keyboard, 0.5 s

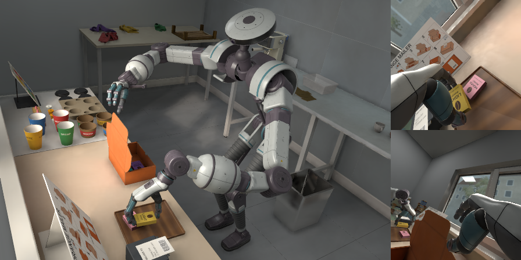R -301 759 1537, -4 60 -80, -23 -78 -58, 60, tips 21 18 153, 30 98 154, 6 99 155. L -91 958 1013, 6 99 -15, 93 1 38, 73, tips 22 -10 153, 30 -103 154, 6 -104 154. Base. Camera 1784, 5 48 87, 99 -11 0

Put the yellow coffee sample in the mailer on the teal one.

L> d5 r22 w105 k1 e20 j1 x15
